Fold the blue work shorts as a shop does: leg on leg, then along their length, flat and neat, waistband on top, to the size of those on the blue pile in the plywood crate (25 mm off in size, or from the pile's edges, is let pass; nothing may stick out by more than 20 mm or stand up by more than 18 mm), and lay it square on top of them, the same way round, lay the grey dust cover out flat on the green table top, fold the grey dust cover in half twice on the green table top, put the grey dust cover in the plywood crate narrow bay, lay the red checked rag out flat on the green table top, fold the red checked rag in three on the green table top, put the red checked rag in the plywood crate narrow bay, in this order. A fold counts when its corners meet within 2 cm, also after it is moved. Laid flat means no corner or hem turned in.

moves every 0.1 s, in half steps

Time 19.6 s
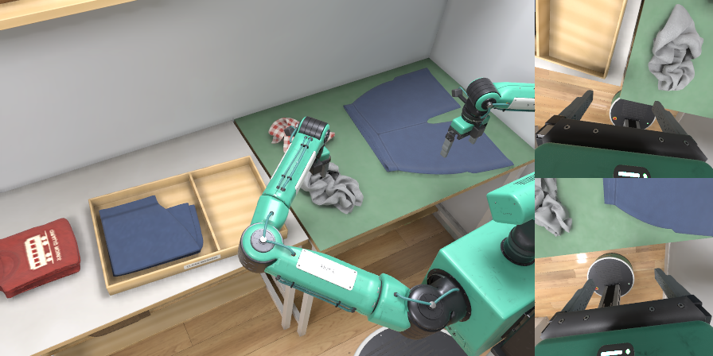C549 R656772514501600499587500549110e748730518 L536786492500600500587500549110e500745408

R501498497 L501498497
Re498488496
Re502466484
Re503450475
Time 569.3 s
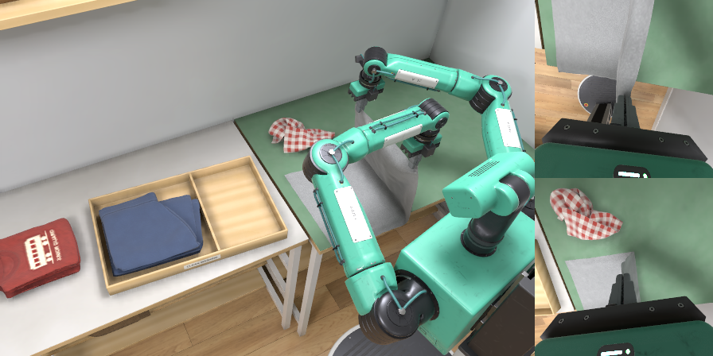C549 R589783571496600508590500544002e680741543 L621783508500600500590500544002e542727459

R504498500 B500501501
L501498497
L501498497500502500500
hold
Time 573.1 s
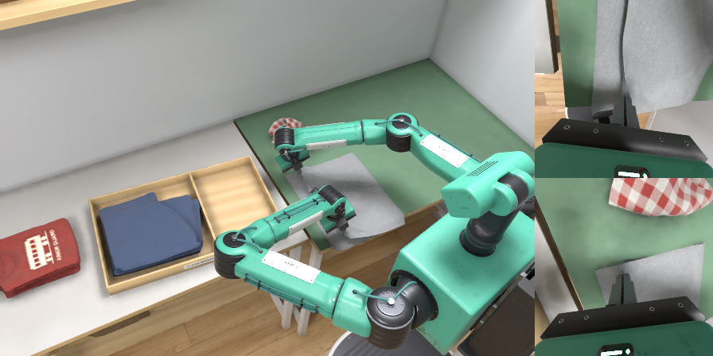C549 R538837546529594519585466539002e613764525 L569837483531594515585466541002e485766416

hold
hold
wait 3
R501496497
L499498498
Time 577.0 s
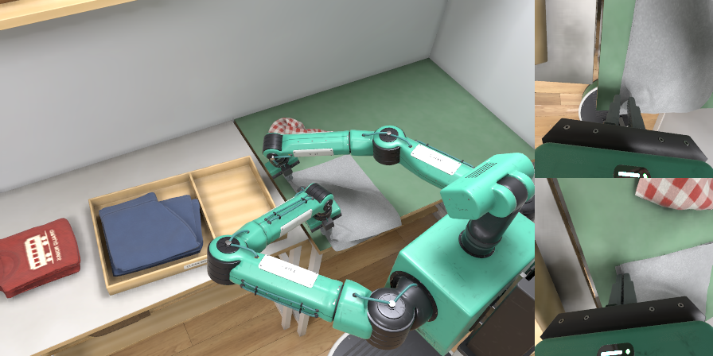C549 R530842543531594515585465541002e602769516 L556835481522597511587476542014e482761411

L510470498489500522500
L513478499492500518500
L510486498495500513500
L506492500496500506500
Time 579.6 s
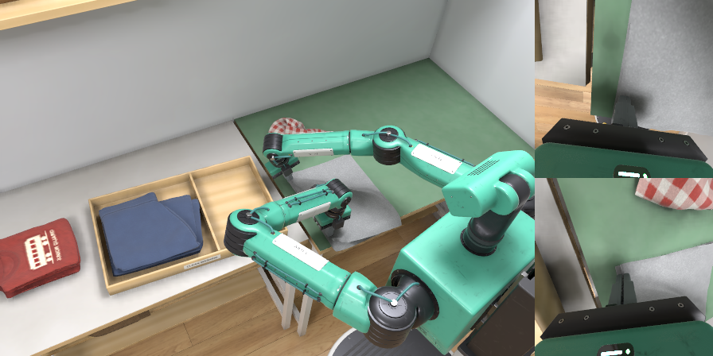C549 R530842543531594515585465541002e602768515 L559843483500600500590500544000e492758428

L504502494
L506502489
L506502484
L508502484
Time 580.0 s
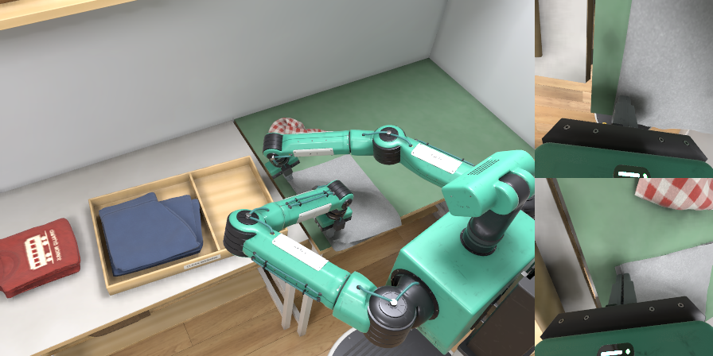C549 R530842543531594515585465541002e602768515 L560843482500600500590500544000e491758427

L508502484
L507502486
L505502487
hold
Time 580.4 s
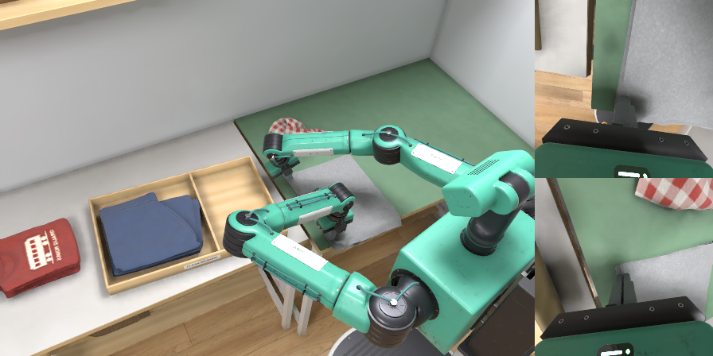C549 R530842543531594515585465541002e602768515 L561843479500600500590500544000e491758427

hold
R502498499500500500500
hold
hold
R503496501499500503500 L502502499
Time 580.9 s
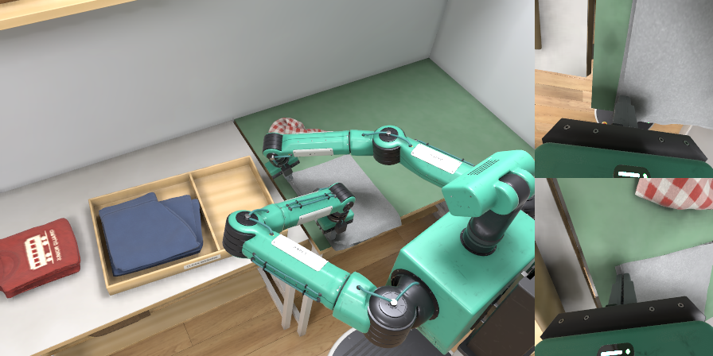C549 R530842543531594515585466541002e602768515 L561843479500600500590500544000e491758427

R502496504 L501502502
R499498509498500505500 L498502505
R496500510498500510500 L497502508
R496498512496500510500 L496502510
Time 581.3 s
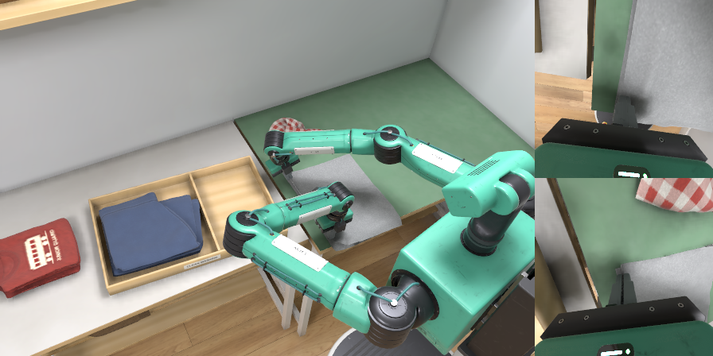C549 R530842544527595513586470541002e603768516 L560843480500600500590500544000e491759427

R499496513496500510500 L496502512
R498498512496500510500 L496502510
R498498510497500508500 L497502508
R499498507498500505500 L498502505
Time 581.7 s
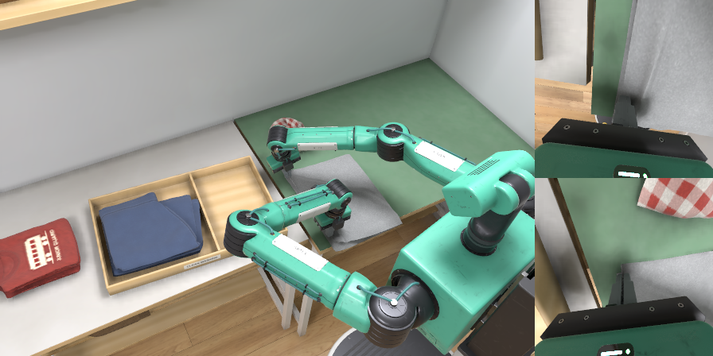C549 R529841546521597510588477542002e606768518 L559843483500600500590500544000e491759427

R500498504500500504500 L500502504
hold
R503498501
hold
hold
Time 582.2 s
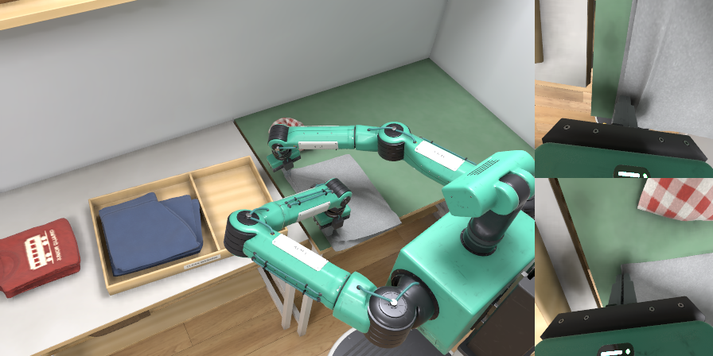C549 R528842547519598509588479542002e606768519 L559843483500600500590500544000e491759427

L501492497
L501482497
R502498499 L501474497
L503472497
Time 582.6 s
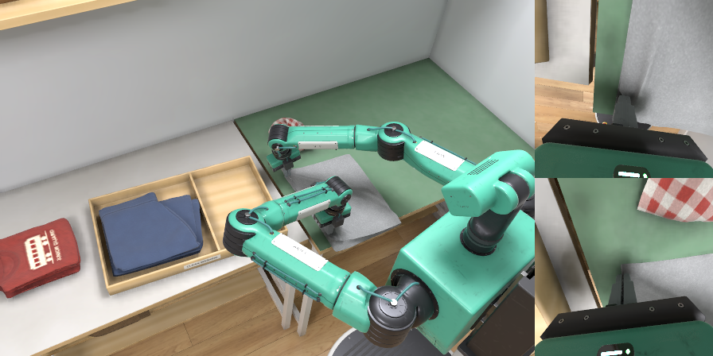C549 R528842548519598510588479542002e606768519 L559839483500600500590500544000e491757427

L506480489
L511490480e500490500
L515498472
L517498469
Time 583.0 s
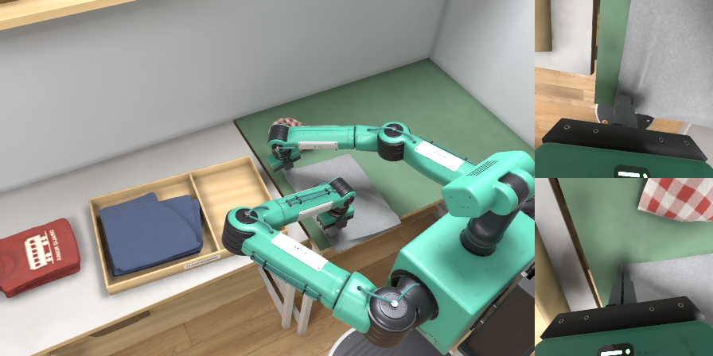C549 R528842547519598510588479542002e606768519 L561838479500600500590500544000e491755426

L515500472
L512500478
L507500486
L504498494
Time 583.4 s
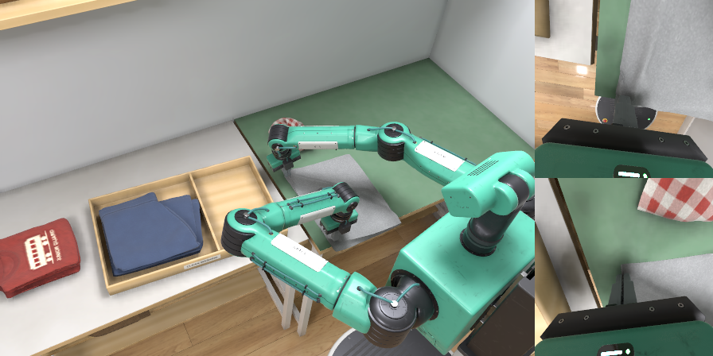C549 R528842547519598510588479542002e606768519 L563838475500600500590500544000e490755426

hold
hold
L498502496
L497506493
L494512490
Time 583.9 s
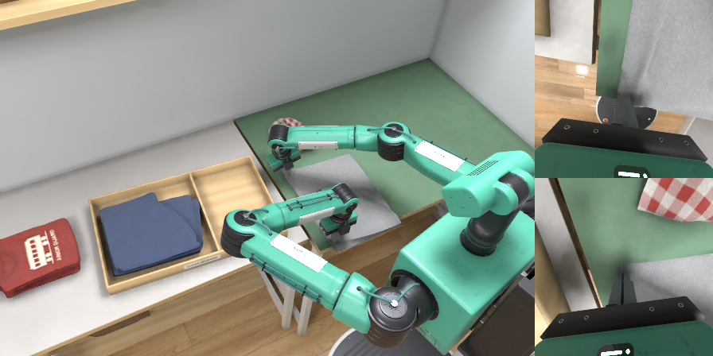C549 R528842547519598510588479542002e606768519 L562839475500600500590500544000e490756425

L494516492
L498518494
L501518497
L502514499
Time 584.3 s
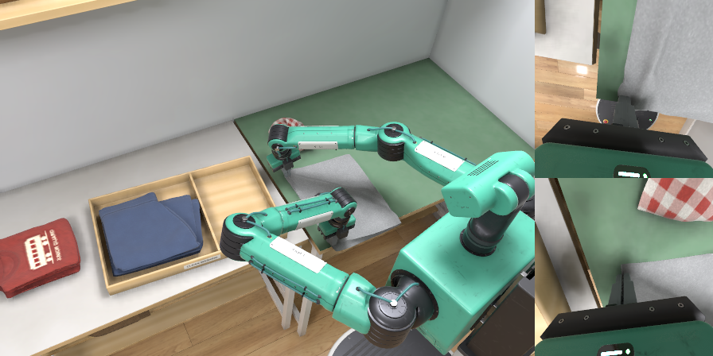C549 R528842547519598510588479542002e606768519 L561842474500600500590500544000e489758424

L502510499
hold
hold
hold
R501498502
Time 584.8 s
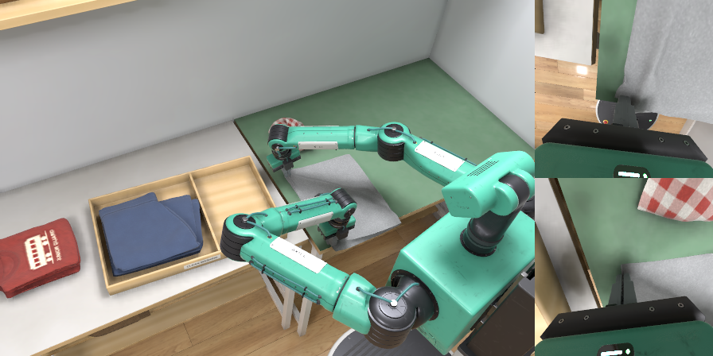C549 R528842547519598510588479542002e606768519 L561843474500600500590500544000e489759424

R500498504
R499498507
R499498507
R498498510
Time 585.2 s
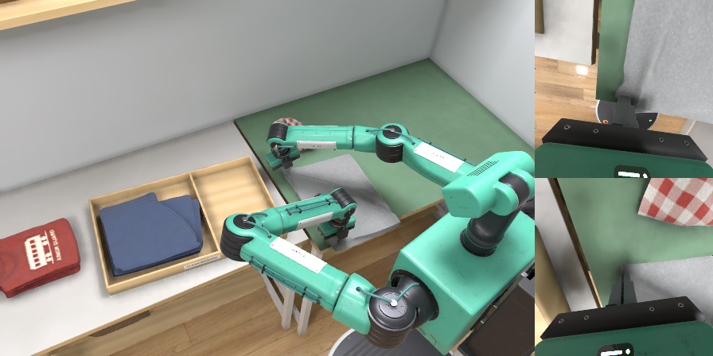C549 R528842549519598510588479542002e605769518 L561843474500600500590500544000e489759424

R497498508
R498498505
R502496504
hold
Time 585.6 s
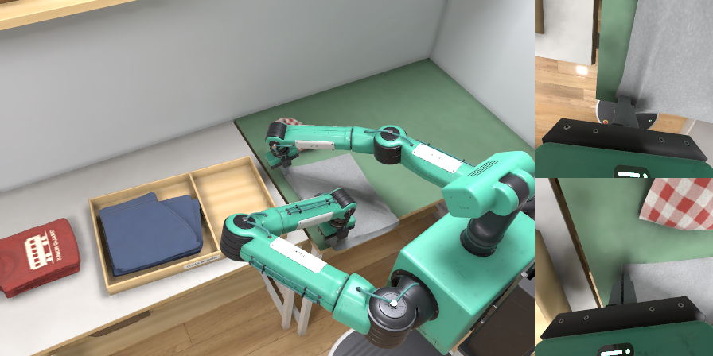C549 R527841550519598510588479542002e603769516 L561843474500600500590500544000e489759424

hold
R502498499
hold
L502506499
L502508499
L502510499
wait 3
L502500499
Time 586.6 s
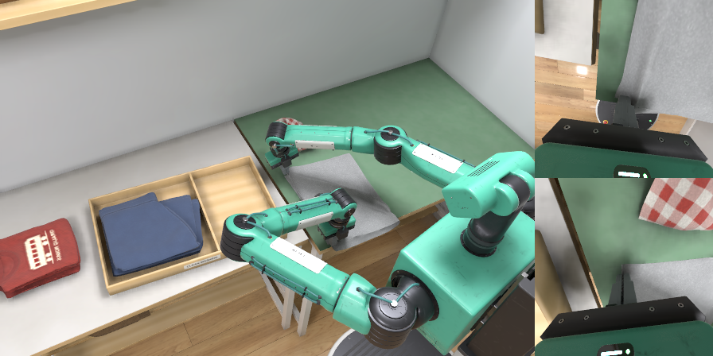C549 R527841550519598510588479542002e603769516 L561843474500600500590500544000e489759424

L502490499
L503482501
L502474504
L496480517e504484505
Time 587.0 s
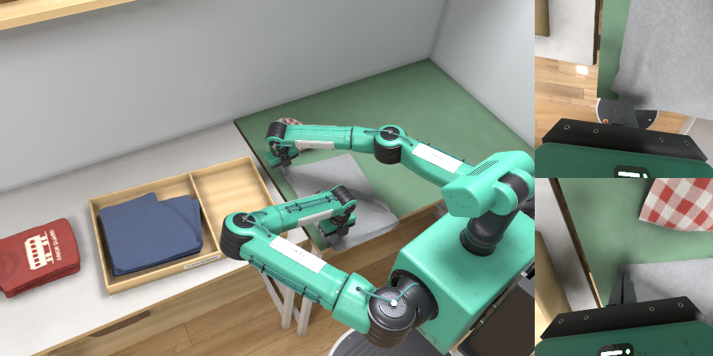C549 R527841551519598510588479542002e603769516 L561839475500600500590500543000e489757424

Re492502490 L489492531
L487500536
L489504531
L492504523
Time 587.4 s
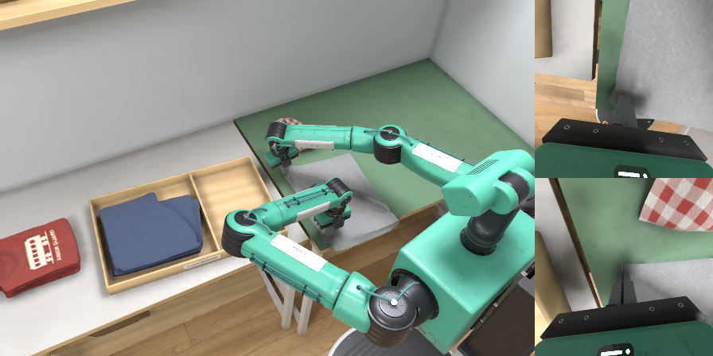C549 R527842551519598510588479542002e603769516 L558839482500600500590500544000e490757426

L499514507
L502518499e504506505
L502516499
L502510499
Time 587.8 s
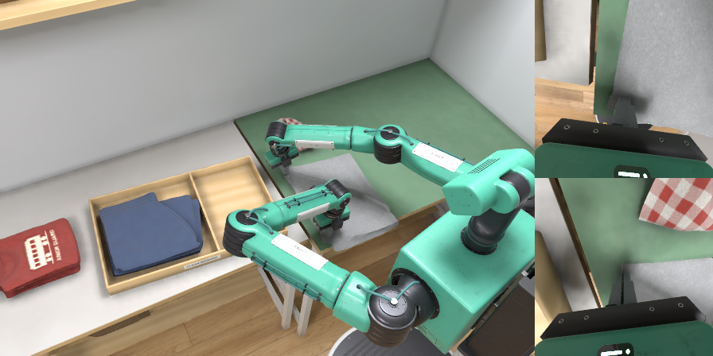C549 R527841550519598510588479542002e603768516 L558843482500600500590500544000e491758427

hold
hold
R503498497 L503502497
R506498493501500497500 L506502493
R508498488502500495500 L508502488
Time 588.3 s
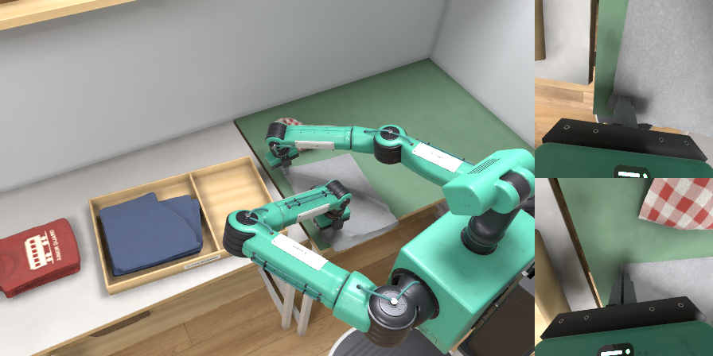C549 R527842550520597510588477542002e603768516 L559843482500600500590500544000e491758427

R510498483503500492500 L511502485
R509498481503500492500 L512502482500500500500
R510496483503500492500 L512502482
R510496483503500492500 L512502482
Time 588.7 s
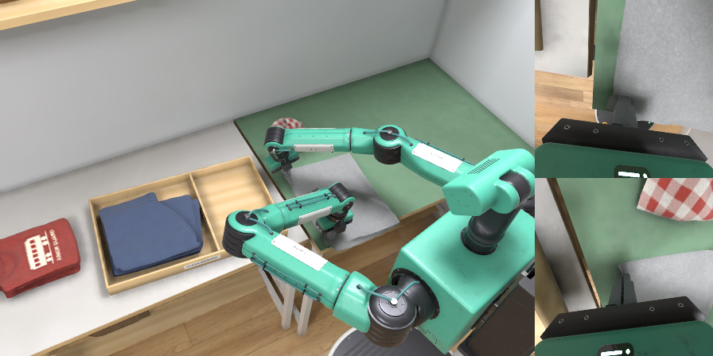C549 R529841547526596512587472541002e603768515 L560843479500600500590500543000e491758426

R509498481503500492500 L512502482
R508498484503500492500 L511502485
R509498485504500494500 L510502487
R508498488502500495500 L508502488
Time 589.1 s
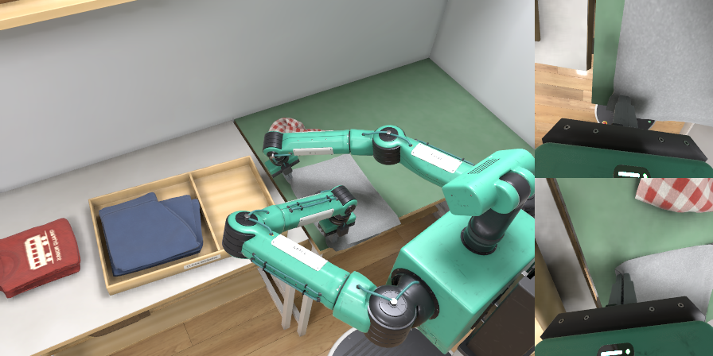C549 R530842543530594515585466541002e602768515 L562843477500600500590500543000e491758426

R508498492 L507502491
R504498494 L506502493
hold
hold
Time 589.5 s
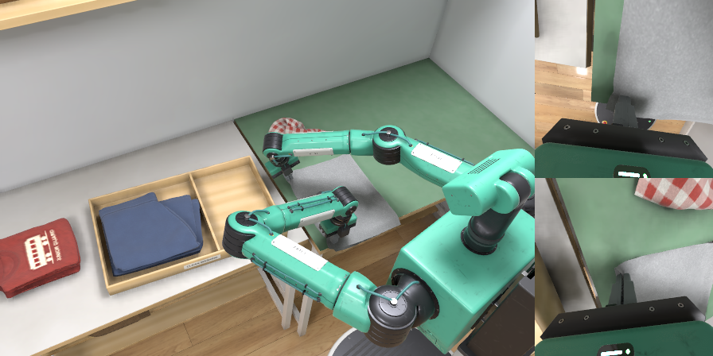C549 R530842543531594515585466541002e602768515 L563843476500600500590500543000e491759426

hold
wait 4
R504498500 L504502498
R506498500 L506502498
R509498501 L511502500
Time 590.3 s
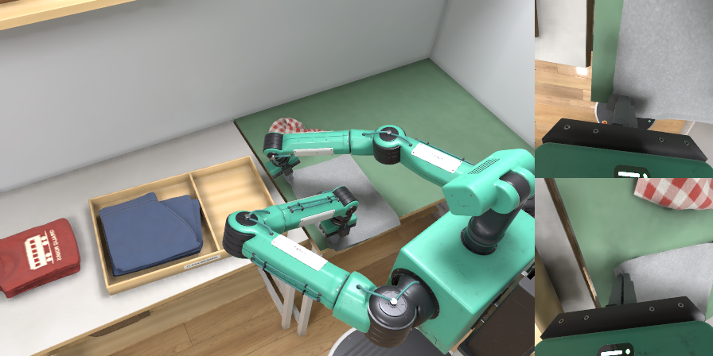C549 R531842543531594515585466541002e602768515 L563843476500600500590500543000e491759426

R509498501 L515502500
R509498501 L515502500
R509498501 L511502500
R507496501 L509502501
